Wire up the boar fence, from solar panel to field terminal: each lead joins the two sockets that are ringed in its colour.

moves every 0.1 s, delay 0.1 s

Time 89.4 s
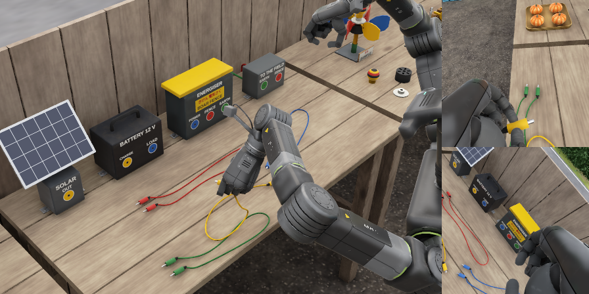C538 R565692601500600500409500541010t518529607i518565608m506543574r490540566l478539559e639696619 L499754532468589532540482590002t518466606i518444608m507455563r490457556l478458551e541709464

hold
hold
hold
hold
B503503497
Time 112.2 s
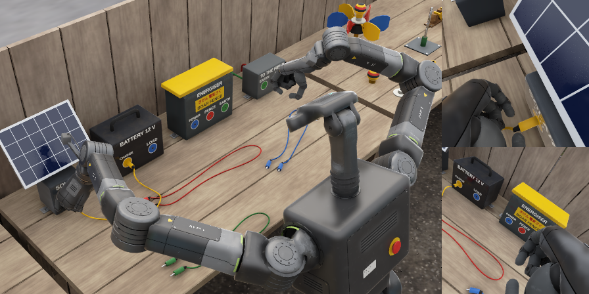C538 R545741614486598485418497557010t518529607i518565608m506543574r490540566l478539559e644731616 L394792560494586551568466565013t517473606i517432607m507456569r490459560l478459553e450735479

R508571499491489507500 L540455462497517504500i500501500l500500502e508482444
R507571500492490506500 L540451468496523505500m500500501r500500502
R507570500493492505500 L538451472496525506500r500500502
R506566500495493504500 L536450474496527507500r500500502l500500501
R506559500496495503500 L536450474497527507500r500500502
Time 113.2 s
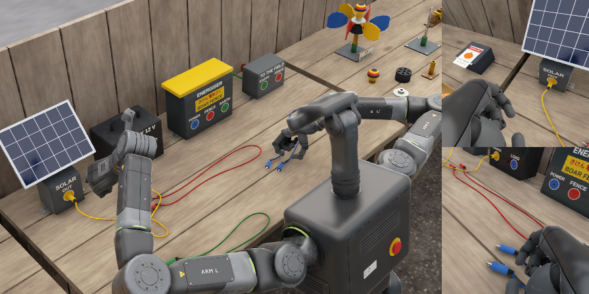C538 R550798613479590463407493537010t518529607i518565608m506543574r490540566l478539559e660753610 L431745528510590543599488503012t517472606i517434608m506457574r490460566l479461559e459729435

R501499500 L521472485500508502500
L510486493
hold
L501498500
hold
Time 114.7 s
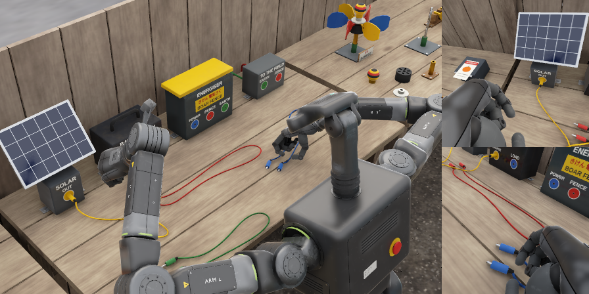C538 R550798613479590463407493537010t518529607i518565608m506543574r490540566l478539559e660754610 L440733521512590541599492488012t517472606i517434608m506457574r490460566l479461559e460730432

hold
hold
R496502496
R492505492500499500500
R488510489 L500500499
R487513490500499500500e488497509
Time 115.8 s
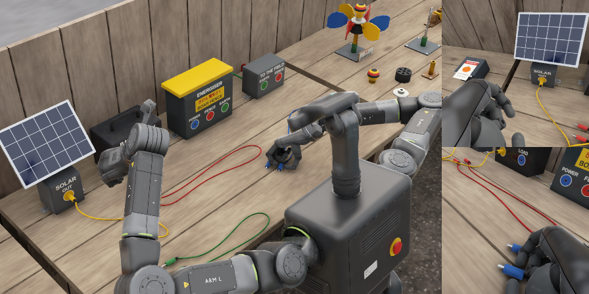C538 R545805609479590463407492535010t518529606i518564607m506543574r490540566l478539559e655753614 L440733521512590541599492488012t517472606i517434608m506457574r490460566l479461559e460730432

hold
hold
Rt498499502 L500499500
hold
R500503499t498504501i500495500
R500502499
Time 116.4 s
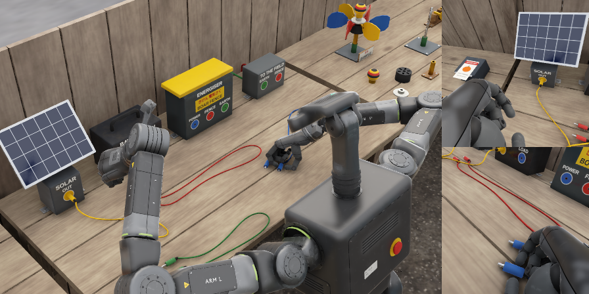C538 R545806609479590463407493535010t519529605i518565608m506543574r490540566l478539559e655753614 L440733521512590541599492488012t517472606i517434608m506457574r490460566l479461559e460730432

Rt499504501
R500501500i501495500
Rt499502501i501495500
Rt499502501i501495500
Rt499500500i500498499
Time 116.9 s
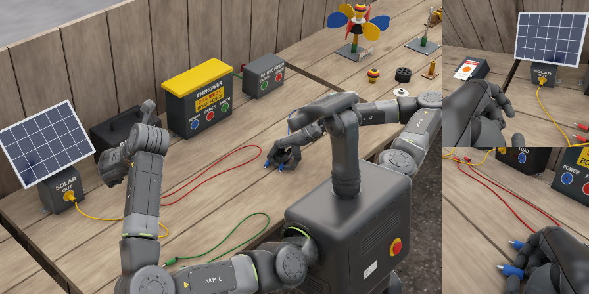C538 R545806609479590463407493535002t519533606i519558608m506543574r490540566l478539559e655753614 L440733521512590541599492488012t517472606i517434608m506457574r490460566l479461559e460730432

Rt500505498i501494496m500500498r500500498l501500499
R500498500t500509496i502490494m501500497r500500497l501500497
R501492500t500510496
R500481500500503500500i501490495m500500497r500500497
R498470501500508499500t500506497i500493497m500500497r500500497l501501497
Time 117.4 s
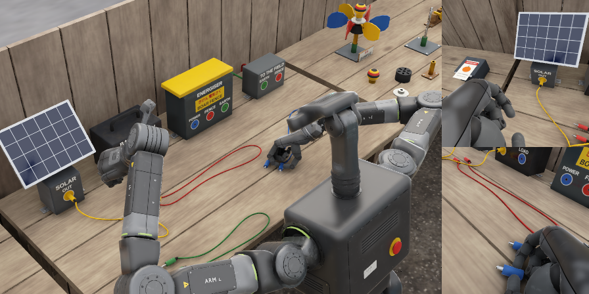C538 R545804609479590462407493535001t518534606i520556607m507543571r490540563l479539557e655753614 L440733521512590541599492488012t517472606i517434608m506457574r490460566l479461559e460730432

R493465503499514497500t500504498i500496498m500500497
R487467506498521496500m500500497r500500497
R481474509497526495500t500505498i501495497m500500497r500501497l500500498
R477482510496528496500t500506497i501493496m500500497l500500498e471482514
R475488511496529496500t501507497i502492496m500500497r500501497
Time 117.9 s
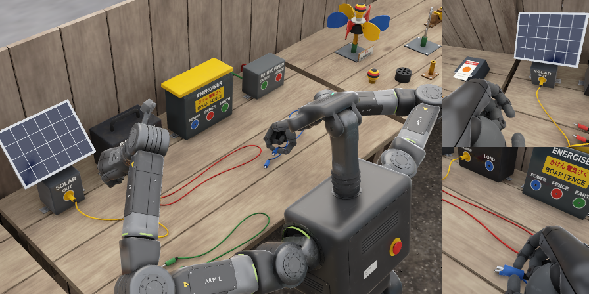C538 R539790612474591467422500562001t518534606i518557608m507543566r490540559l479540553e652749616 L440733521512590541599492488012t517472606i517434608m506457574r490460566l479461559e460730432

R476492511496529497500t501506497i501493496m500501498l500501499
R477496510495529497500t501507497m500501498r500501498l500501499
R477497510495529497500t501506497i501494497
R478498510495529497500t501504498i501496498m500501499r499501499l500501499
R478498509495528498500r499501499e456485507
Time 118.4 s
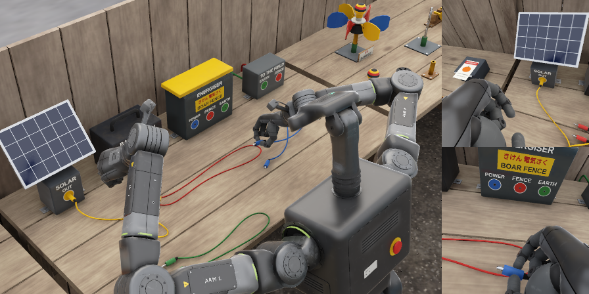C538 R527788618465590475460510591001t518534606i519556608m507544563r490542556l479541551e634742623 L440733521512590541599492488012t517472606i517434608m506457574r490460566l479461559e460730431

R478499509494529499500t500504498
R478499509494529499500r500501500
R479498509494529500500
R478499509494528500500
R477499510494528501500
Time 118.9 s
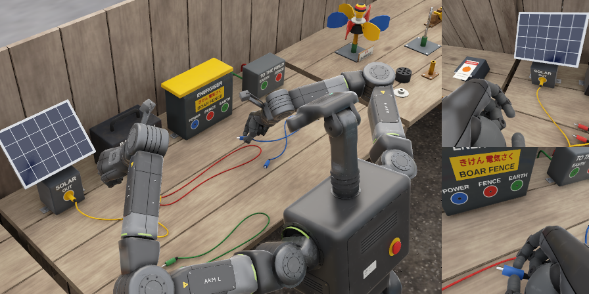C538 R515787623457589485506519598002t518534606i519557608m507545563r490543556l478542551e613736625 L440733521512590541599492488012t517472606i517434608m506457574r490460566l479461559e460730432

R476500511494528502500
R475500512495529502500e458495493
R475502513495529502500
R472504514496528503500
R468507517496527504500i501495497
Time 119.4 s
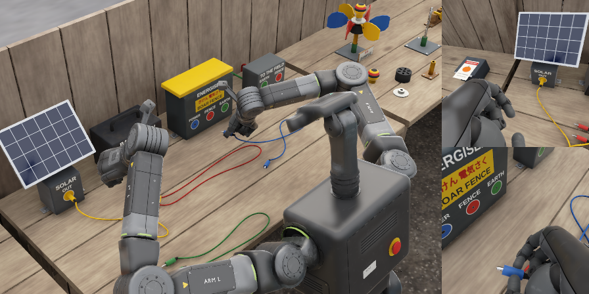C538 R503788630450587499550529582002t518534606i519557608m507545563r490543556l478542551e593734623 L440733521512590541599492488012t517472606i517434608m506457574r490460566l479461559e460730432

R466510520497522503500t501505498i501494497
R466513522498513502500t501506497i501493496
R471513520t501507497i501492496
R480510514t501508496i501491495
R490505508t501509495i502490494
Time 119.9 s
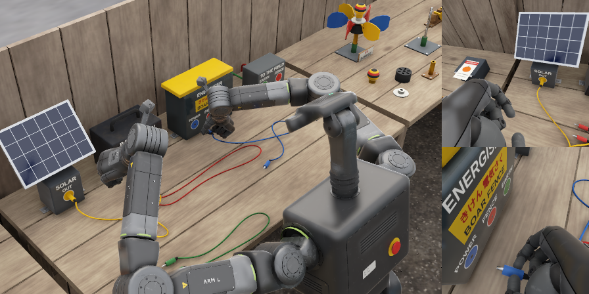C538 R487794639449585509568534565002t518534606i519556608m507545563r490543556l478542551e573740617 L439733521512590541599492488012t517472606i517434608m506457574r490460566l479461559e460730432

Rt501508496i502492495
Rt501505498i501495497
Rt501503498i501496498
hold
hold
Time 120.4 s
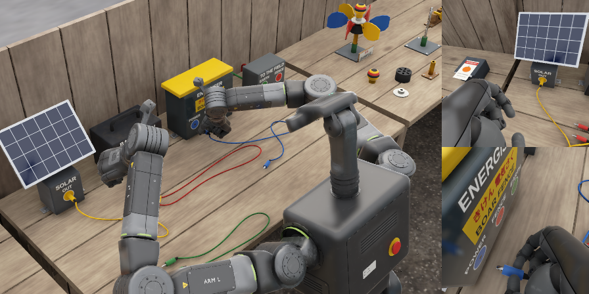C538 R485795641448585509567534566002t518534606i519557608m507545563r490543556l478542551e571741616 L440733521512590541599492488012t517472606i517434608m506457574r490460566l479461559e460730432

hold
R501498501
hold
hold
R502499500
hold
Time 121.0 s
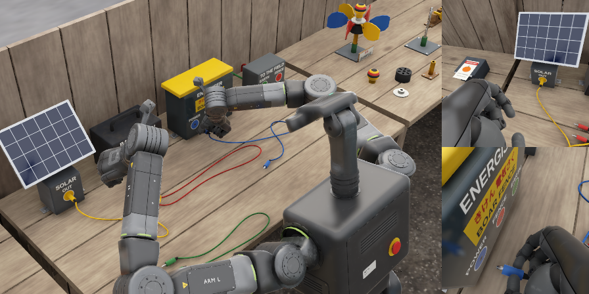C538 R485795641448585509567534566002t518534606i519557608m507545563r490543556l478542551e571741616 L440733521512590541599492488012t517472606i517434608m506457574r490460566l479461559e460730432

hold
hold
R497499505499503499500
R493499509498506499500
R491499510498505499500
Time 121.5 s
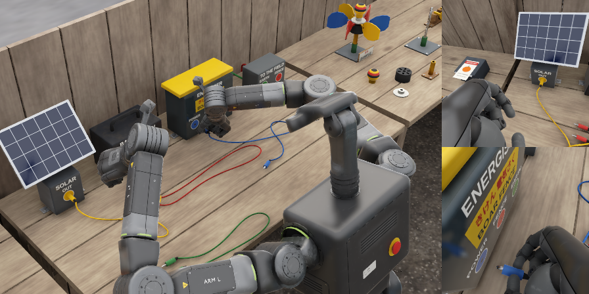C538 R484795642449586509569534564002t518534606i519557608m507545563r490543556l478542551e570741616 L440733521512590541599492488012t517472606i517434608m506457574r490460566l479461559e460730432

R494500507
R496499506
R497499505
R497498505
R497499504
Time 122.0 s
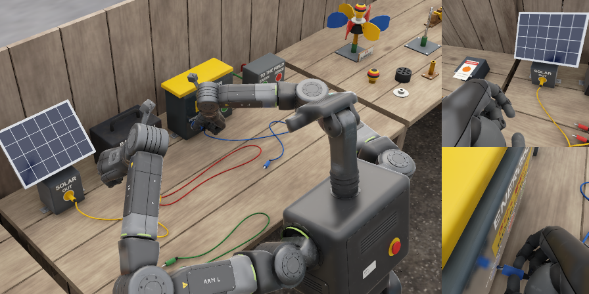C538 R481795646450586510571534561002t518534606i519557608m507545563r490543556l478542551e564742613 L440733521512590541599492488012t517472606i517434608m506457574r490460566l479461559e460730432

hold
Rt500504499i501494497
Rt500505498i501493496
Rt501506498i501492496
Rt502507497i502491495
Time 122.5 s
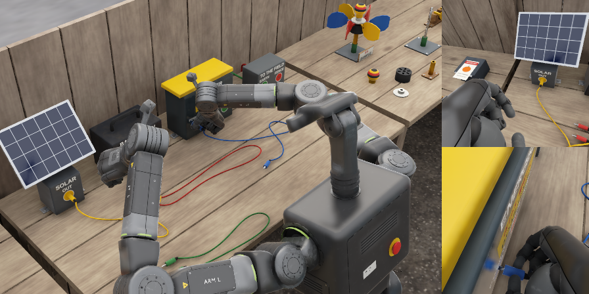C538 R480795646450586510571534561002t517535606i519557607m507545563r490543556l478542551e563743612 L440733521512590541599492488012t517472606i517434608m506457574r490460566l479461559e460730432

Rt502508496i502490495
R499498502500501500500t503515492i503484490m500500501l500500501
R498497503500502499500t504523485i505478483
R497497503499502499500t504525484i505477482
R496497504499502499500t505525483i506476481
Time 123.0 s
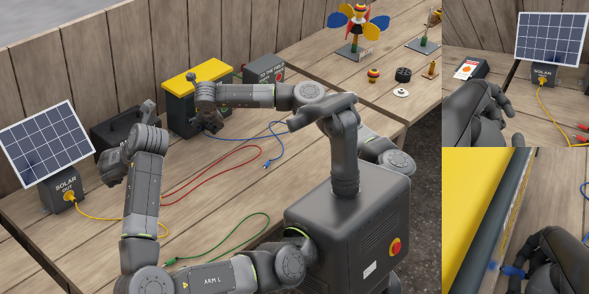C538 R480795646451587510573534560001t517535606i519556607m507545563r490543556l478542551e562743611 L440733521512590541599492488012t517472606i517434608m506457574r490460566l479461559e460730432

R496498505499502499500m500500499l501500499
R496498506499502499500
R495498506499502500500t505524484
R495498507500502500500
R495499507
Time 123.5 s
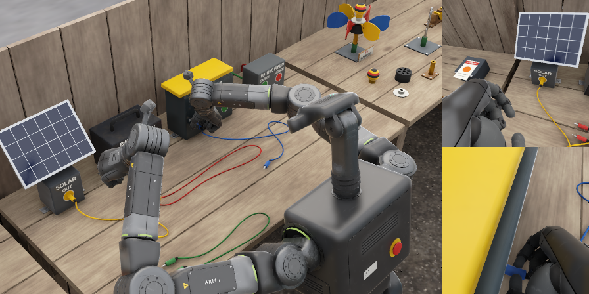C538 R479795647453588510575534557000t516536605i518557608m507545563r490543556l478542551e558744608 L440733521512590541599492488012t517472606i517434608m506457574r490460566l479461559e460730432

R497499505501498501500
R498499504501496502500
R500499502
R502499501501498501500
R503499499
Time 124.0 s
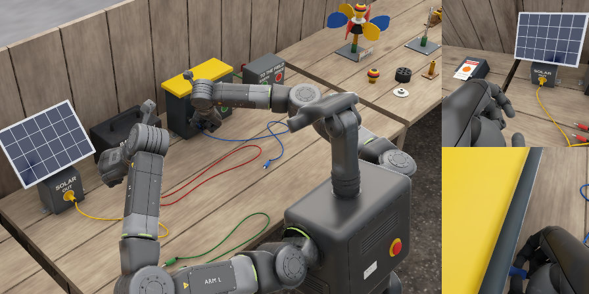C538 R478795648452587510573534559000t515536605i518557608m507545563r490543556l478542551e559744608 L440733521512590541599492488012t517472606i517434608m506457574r490460566l479461559e460730432

R504499499500499500500
hold
Rt505525483i506476481
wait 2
Rt503519488i504480487
R503498499t501507496i501492496
Rt500499500i500501500
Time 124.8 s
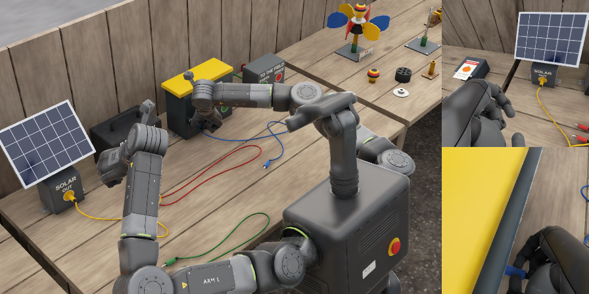C538 R479795648452587509572534560000t516536606i519557608m507545563r490543556l478542551e560743610 L439733521512590541599492488012t517472606i517434608m506457574r490460566l479461559e460730432

R502499499t500499500
Rt500498500i500502500
R503498499t500498499i500502499
R506493498t500495499i499506499m500499502r500499501l500499501
R511487496500499500500t500493501i499507499m500499506r500498504
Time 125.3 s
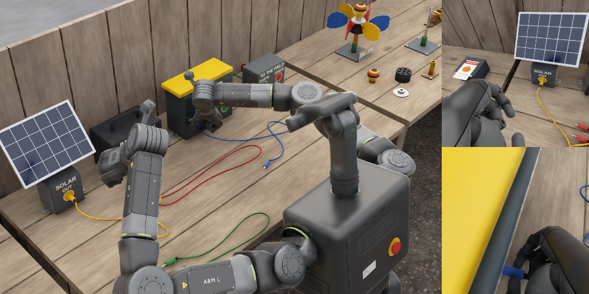C538 R479795647452587509573534560004t517533606i518559608m507545563r490543556l478542551e561743610 L440733521512590541599492488012t517472606i517434608m506457574r490460566l479461559e460730432

R523481488501495500500t500496501i499505500m500498507r500499503l500499504
R533479480502488499500t501500500m500499507r500499507l500499503
R538483478503479498500m500500506r500499505l501499506
R536490480504472497500t501501500r500499505
R533496484505467497500l500500503
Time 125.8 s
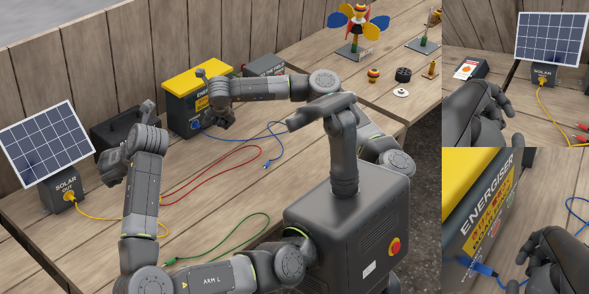C538 R490787641452587505564531571011t517529606i517565608m507543572r490541563l478540555e576736618 L440733521512590541599492488012t517472606i517434608m506457574r490460566l479461559e460730432

R531498486506466497500r500500502l500500502
R529499489507466498500m500500501
R527499489507466499500
R526500490507466500500e548504507
R526500490506466500500e547504504
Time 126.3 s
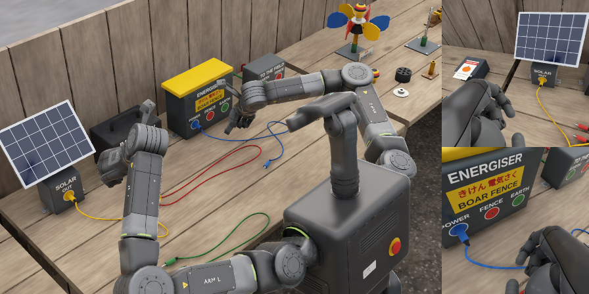C538 R505787633457590489516520597011t518529607i517566608m507543574r490540566l478539559e600736625 L440733521512590541599492488012t517472606i517434608m506457574r490460566l479461559e460730432

R526500490506465501500
R526500490506465502500
R526502490506466503500
R526502490506466504500
R526503490505466505500
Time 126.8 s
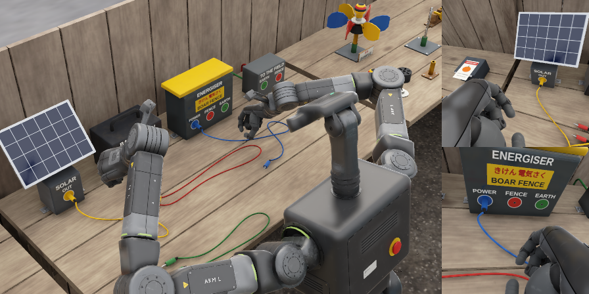C538 R517787628466591476460509591011t518529607i517566608m507543574r490540566l478539559e623740625 L440733521512590541599492488012t517472606i517434608m506457574r490460566l479461559e460730431

R527504489505465505500
R529507488504465506500
R530510486504467506500
R532516486503471506500
R532520485502477504500
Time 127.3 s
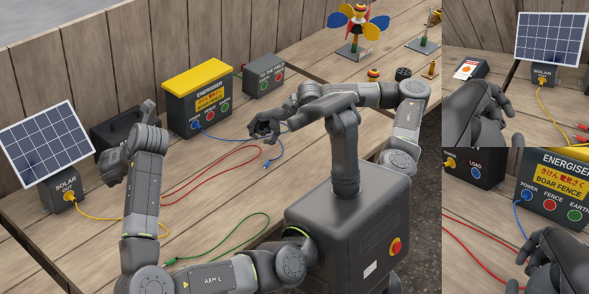C538 R530791622475591466417497555011t518529607i517566608m507543574r490540566l478539559e642748621 L440733521512590541599492488012t517472606i517434608m506457574r490460566l479461559e460730432

R526520488501485502500
R517514491
R509507495
R504502498500500500500
hold
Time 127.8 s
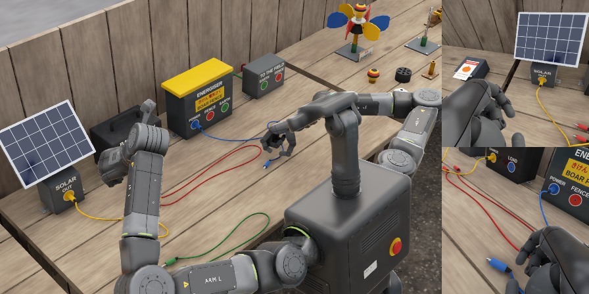C538 R541798617479590463407493536011t518529607i517566608m507543574r490540566l478539559e652753616 L440733521512590541599492488012t517472606i517434608m506457574r490460566l479461559e460730432

hold
R496502496500503500500
R490505493500506500500
R485509489500509500500e489497506
R484511489500510500500e486496507
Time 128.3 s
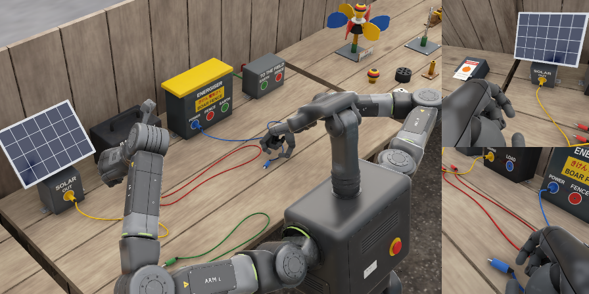C538 R539799615477590463408493539011t518529607i517566608m507543574r490540566l478539559e651753617 L440733521512590541599492488012t517472606i517434608m506457574r490460566l479461559e460730432

R488513491
R494515495500503500500
R499512498
R501508499
hold
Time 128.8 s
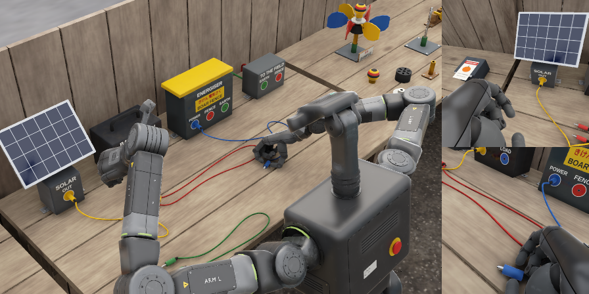C538 R534805612474590465412493547011t518529606i517566608m507543574r490540566l478539559e646753619 L440733521512590541599492488012t517472606i517434608m506457574r490460566l479461559e460730432

hold
Rt499499502
Rt498498502
hold
Rt499503502i501495500
R501502500
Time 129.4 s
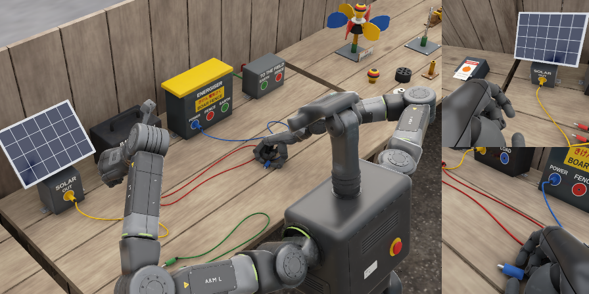C538 R534806612474590466412493547010t518530605i517566608m507543574r490540566l478539559e646753619 L440733521512590541599492488012t517472606i517434608m506457574r490460566l479461559e460730432

Ri500495500
R500501500t499503501i500495500
Ri501495500
R500502500i501495500
Rt499499500i500498499
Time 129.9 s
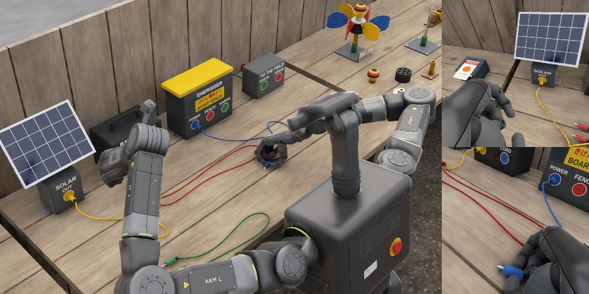C538 R534806612474590466412493547003t519533606i519558608m507543574r490540566l478539559e646753619 L440733521512590541599492488012t517472606i517434608m506457574r490460566l479461559e460730432

Rt500503498i501496497m500500498r500500498l501500499
R501498500t500507497i501493495m500500497r500500497l501500497
R501492500t500509496i502492495m500500497
R501484500500503500500t500509496i502491495m500500497r500500497
R501477500500508500500t500506498i501493498m500500497r500500497l500500498
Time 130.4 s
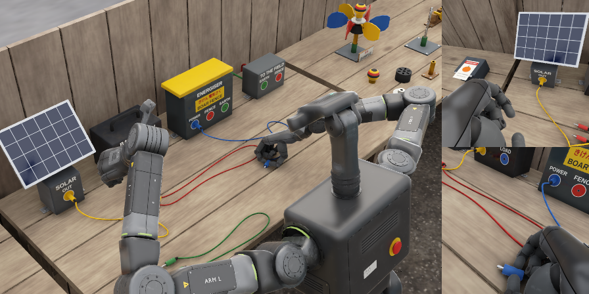C538 R534804612475590466412493547001t518534605i519557607m507543571r490540563l479539557e646753619 L440733521512590541599492488012t517472606i517434608m506457574r490460566l479461559e460730432

R501476499499515499500t500503499i500496499m500500497l500500498
R500480499499522498500m500500497r500500497l500501498
R499486499498527497500t500504498i500495497m500500497l500501498
R498488500498530497500t501505498i501494497m500500497r500501497l500501498
R498489500497530498500t501506497i501493496m500500497l500501498e479490508
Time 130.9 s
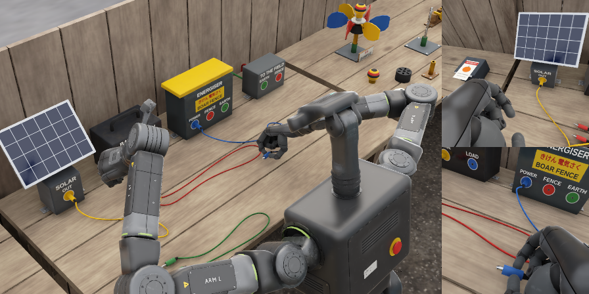C538 R534796613467591473432497573001t518534606i518557608m507544567r490540559l479540554e646750619 L440733521512590541599492488012t517472606i517434608m506457574r490460566l479461559e460730432

R498490499497530499500t501507496r500501498l500501498
R498491499497530499500t501508496i502492495m500501498r500501498
R497491499497530499500t501509495i502491495
R497491499497529499500m500501499r499501499
R497492499497529499500t501510495i501490495r499501499
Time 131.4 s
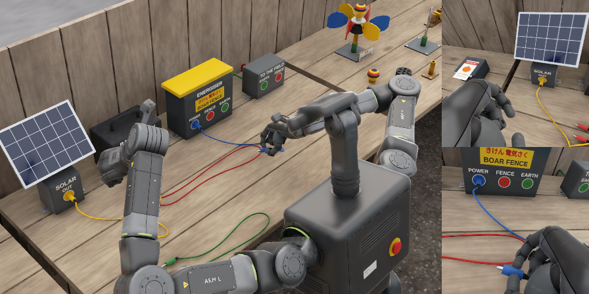C538 R532791613459590488476502597001t519534606i520556608m507544563r490542556l478542551e633746624 L440733521512590541599492488012t517472606i517434608m506457574r490460566l479461559e460730432

R497493500497530499500e459486506
R496494499496530500500t501509496i501491495r500501499e457486503
R495494499496530500500t501510495i502490494
R495494499497529501500t500509496i501491496
R494494500497530501500t501508496i501492496e460481495
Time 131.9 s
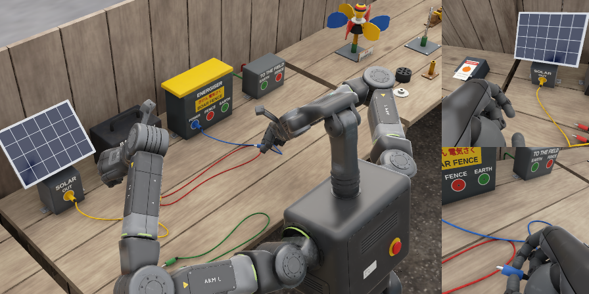C538 R530789614457590502520508598001t519534606i519556608m507545563r490543556l478542551e614740626 L440733521512590541599492488012t517472606i517434608m506457574r490460566l479461559e460730432

R494494500497530501500t501505498i499495497e464473492
R493493500497530501500e465468488
R493495500497529502500e467471486 Le500500500
R491495500497529502500t500506497i500494497e468471483
R490496501498529503500i500495497e470473482
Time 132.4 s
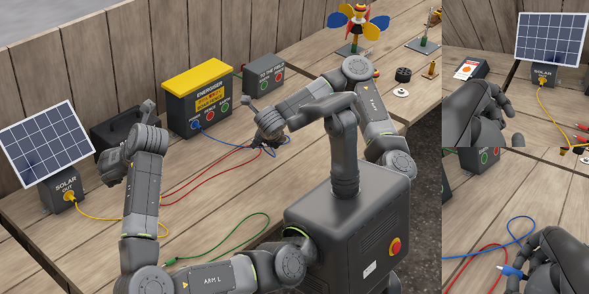C538 R526786614461590520567513573002t519534606i519556608m507545563r490543556l478542551e596729622 L440733521512590541599492488012t517472606i517434608m506457574r490460566l479461559e460730432

R489495501498526503500i501495498e472476481
R489495501499519502500t501506497i501494497e477481483
R491496501499512501500t501505498i501495498e483487487
hold
hold
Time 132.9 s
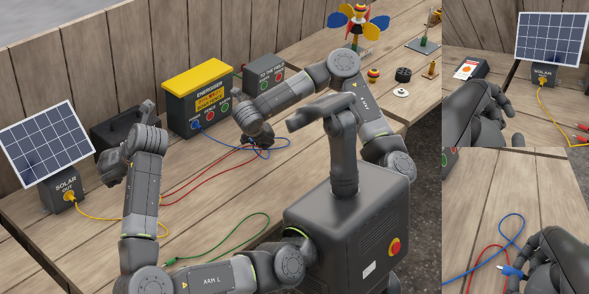C538 R521784615467589531587517546002t519534606i518556609m507545563r490543556l478542551e584718614 L440733521512590541599492488012t517472606i517434608m506457574r490460566l479461559e460730432

Ri501495497
hold
B500500501
R501499500 B503503510
B508508527
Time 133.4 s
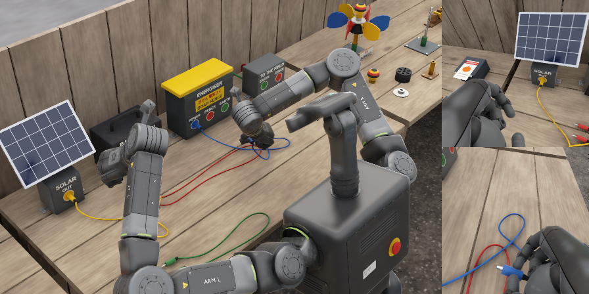C538 R520784615467589530587517546002t519534606i519556608m507545563r490543556l478542551e583717614 L440733521512590541599492488012t517472606i517434608m506457574r490460566l479461559e460730432

B513515545
B517519558
B519521564
B519520563
B516518556
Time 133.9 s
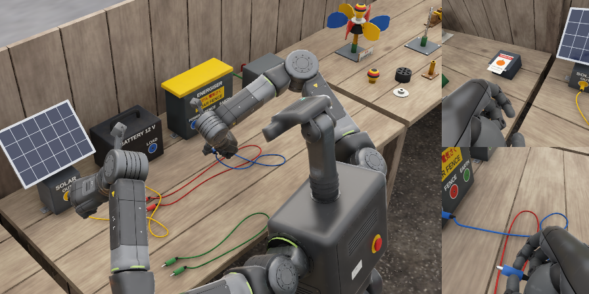C538 R492785603462589524579517559002t519534606i519556608m507545563r490543556l478542551e554718612 L427733498506590542600492504012t517472606i517434608m506457574r490460566l479461559e462730413

B512514542
B506507523
hold
hold
hold
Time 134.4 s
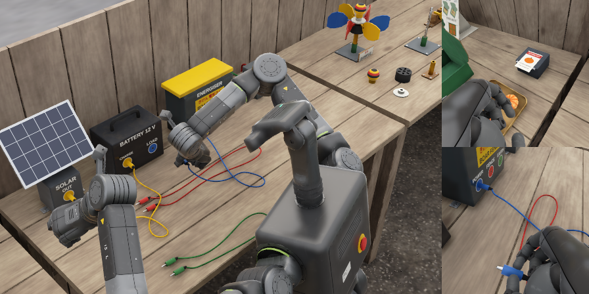C538 R471784591460589520571517569002t519534606i519556608m507545563r490543556l478542551e532717607 L420733477500590543598492517012t517472606i517434608m506457574r490460566l479461559e465730397

hold
hold
hold
hold
hold
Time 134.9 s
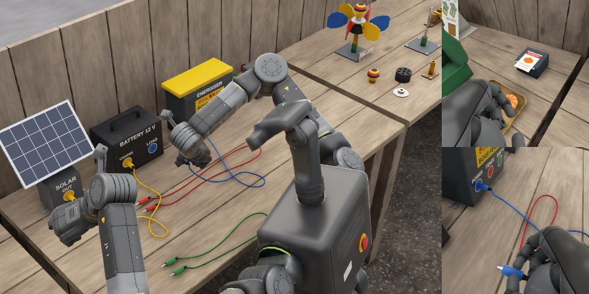C538 R471784591460589520571517569002t519534606i519556608m507545563r490543556l478542551e532718607 L420733478500590543598492517012t517472606i517434608m506457574r490460566l479461559e465730398

R494504508
R485509516499500501500 L501499500
R476515526493500507500
R471517533488500512500
R470518536490500511500t501506497i501494497
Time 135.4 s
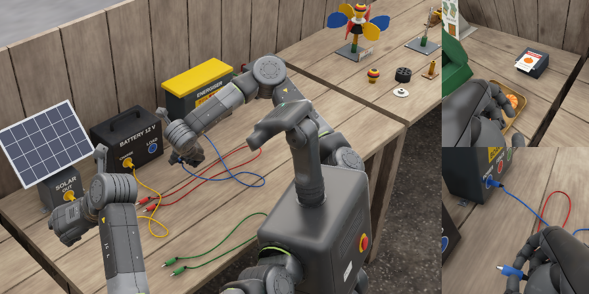C538 R464789598455588515570524567002t519534606i519556608m507545563r490543556l478542551e532721609 L420733478500590543598492517012t517472606i517434608m506457574r490460566l479461559e465730398

R471516533495500506500t501507496i501493496
R478511524t501508496
R486506514t501509495i502492495
R494502506t501510495i502491495
Rt500507497i501494497
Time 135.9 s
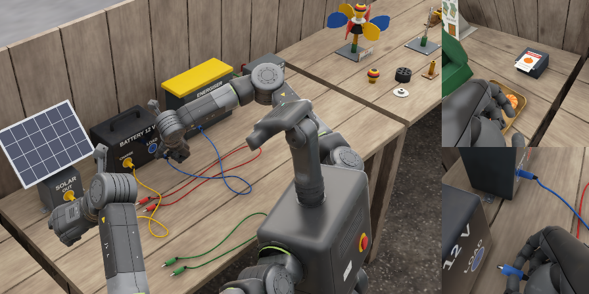C538 R453795610449585509568534565001t519534606i519556608m507545563r490543556l478542551e532729613 L420733478500590543598492517012t517472606i517434608m506457574r490460566l479461559e465730398

R501499501t500505498i500495498
hold
hold
R497499505500499501500
R494499509
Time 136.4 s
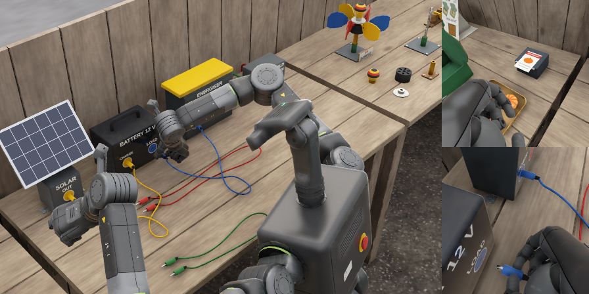C538 R453795610448585509568534565002t519534606i518556609m507545563r490543556l478542551e531729613 L420733478500590543598492517012t517472606i517434608m506457574r490460566l479461559e465730398

R493499511500499500500
R494499508
R496499506
R497499505
R497499505
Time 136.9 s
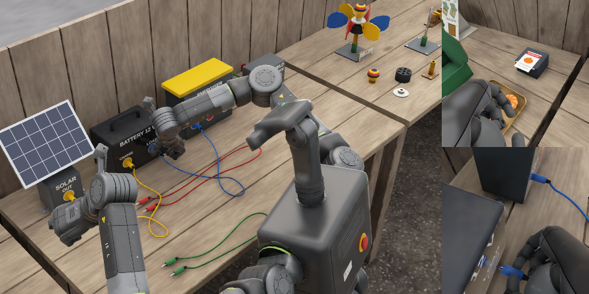C538 R449795614448585508567534566002t519534606i518556609m507545563r490543556l478542551e530731613 L420733478500590543598492517012t517472606i517434608m506457574r490460566l479461559e465730398

R497499504
R498499503
Rt501506497i501494496
Rt502507497i501493496
Rt502508496i501492495
